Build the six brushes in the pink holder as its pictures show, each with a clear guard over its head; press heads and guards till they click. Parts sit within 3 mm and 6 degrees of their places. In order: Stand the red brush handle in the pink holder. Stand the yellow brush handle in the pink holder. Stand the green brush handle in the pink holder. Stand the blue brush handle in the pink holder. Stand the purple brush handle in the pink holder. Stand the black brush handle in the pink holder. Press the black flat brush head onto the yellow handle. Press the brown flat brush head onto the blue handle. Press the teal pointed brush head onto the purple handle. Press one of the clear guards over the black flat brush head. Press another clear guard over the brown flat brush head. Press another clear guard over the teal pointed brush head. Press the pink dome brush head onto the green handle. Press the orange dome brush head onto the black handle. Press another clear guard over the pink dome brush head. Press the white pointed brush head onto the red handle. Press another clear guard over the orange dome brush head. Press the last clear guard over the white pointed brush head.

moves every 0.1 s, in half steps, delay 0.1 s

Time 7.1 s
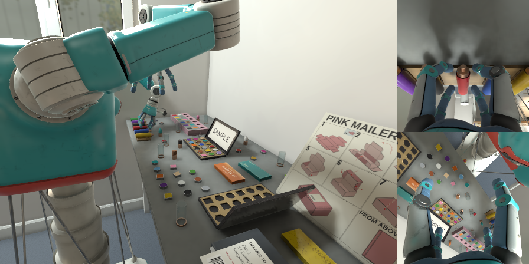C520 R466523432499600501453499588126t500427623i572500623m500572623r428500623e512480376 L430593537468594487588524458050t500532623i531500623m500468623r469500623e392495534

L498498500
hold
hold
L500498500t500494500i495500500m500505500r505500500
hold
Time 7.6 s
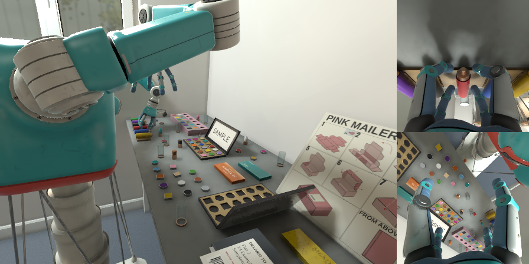C520 R466523432499600501453499588126t500427623i572500623m500572623r428500623e512480376 L430594537468594488588524458050t500532623i531500623m500468623r469500623e392495534

Lt500494500i495500500m500506500r505500500
Lt500494500i495500500m500506500r505500500
Lt500494500i495500500m500506500r505500500
Lt500494500i495500500m500506500r505500500
Lt500498500i495500500m500501500r501500500
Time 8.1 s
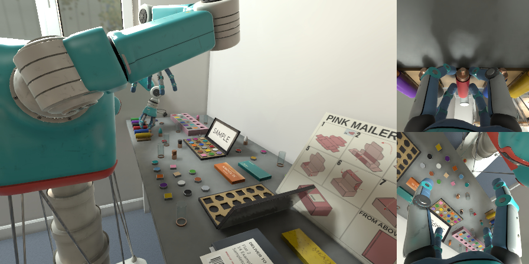C520 R466523432499600501453499588126t500427623i572500623m500572623r428500623e512480376 L430594537468594488588524458034t500523624i525500623m500476624r475500623e392496534

Lt500500499i494500500
Lt500493497i492500497m500510496r509500497
Lt500487494i485500493m500519492r518500492
Lt500483492i480500488m500524488r524500488
Li480500489
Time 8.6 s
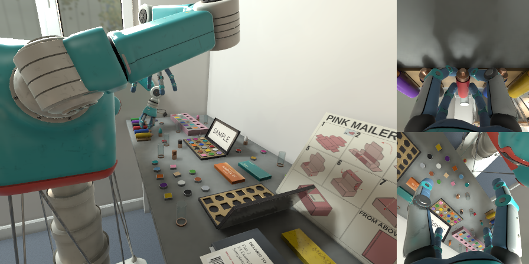C520 R466523432499600501453499588126t500427623i572500623m500572623r428500623e512480376 L430594537468594488588524458030t500521623i521500623m500478623r476500623e392495534

Li481500490
L500496500
L500478500
L500454502e487476496
L506432509505496495500e478464494
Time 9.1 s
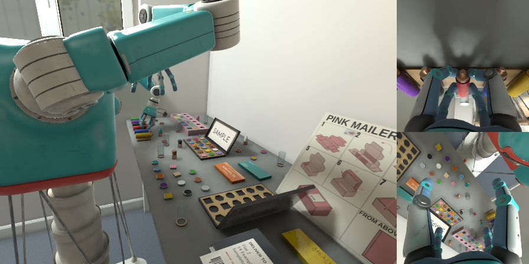C520 R466523432499600500453499588126t500427623i572500623m500572623r428500623e512480376 L430592537468594487588524458029t500519623i520500622m500477623r477500623e392495534

L514420522512492489500
L532422547523484481500
L548428570533476473500
L558440578539472470500i482500491m499523489
L558452580541472470500m499523489
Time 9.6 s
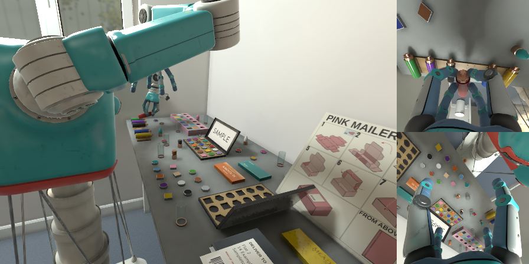C520 R466523432499600501453499588126t500427623i572500623m500572623r428500623e512480376 L437573548482598500595517473029t500519623i519500622m500477623r477500623e384486532

L556470581541472470500m498523489
L556484581541472468500t500486494m498523489e520496498
L556492579541474468500i482499491m498523489e533500500
L560494580543474469500i482499491m498523489
L558498580541472470500i482499491m498523488
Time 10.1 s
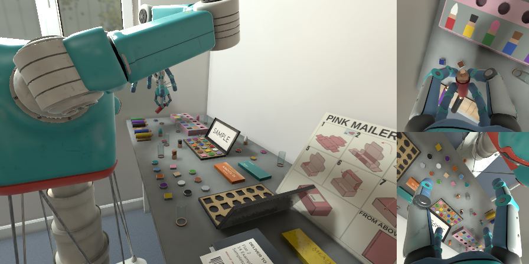C520 R466523432499600501453499588126t500427623i572500623m500572623r428500623e512480376 L454566571506593536600493501029t500519623i519500622m500477623r477500623e387484532

L556500579541472468500i482499491m498523488r523499488e546536505
L558500580543472467500i482499491m498523488r523499488
L558500580541472468500i482499491m498523488r523499488
L560500578541474470500i482499491m497523488r523499488
L556500577541474472500i482499491m497523488r523499488
